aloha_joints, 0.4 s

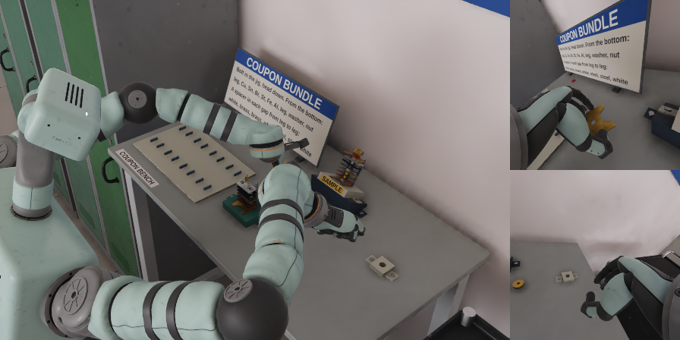R joints 149 92 -120 120 -131 84 -89, 570 -309 156, 29 25 -93, 65 -76 0, 10, tips 14 23 90, 14 56 92, 5 36 62. L joints 128 19 -118 54 -115 90 -71, 714 34 45, 32 -13 -94, -37 -93 0, 27, tips 13 -12 91, 14 -66 92, 6 -36 54. Torso joints 120. Base. Camera -45 -854 937, 48 63 -61, 80 -60 0
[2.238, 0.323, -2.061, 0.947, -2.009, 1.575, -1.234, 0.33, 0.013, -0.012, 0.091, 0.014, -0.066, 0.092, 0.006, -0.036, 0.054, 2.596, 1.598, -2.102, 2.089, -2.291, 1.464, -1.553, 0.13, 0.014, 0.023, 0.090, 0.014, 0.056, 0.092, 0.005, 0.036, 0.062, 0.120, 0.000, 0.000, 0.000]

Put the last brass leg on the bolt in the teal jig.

[2.280, 0.402, -2.003, 1.156, -2.048, 1.405, -1.257, 0.15, 0.013, -0.017, 0.090, 0.013, -0.060, 0.091, 0.006, -0.037, 0.053, 2.595, 1.597, -2.102, 2.088, -2.291, 1.463, -1.552, 0.13, 0.014, 0.022, 0.090, 0.014, 0.056, 0.091, 0.005, 0.036, 0.063, 0.120, 0.000, 0.000, 0.000]
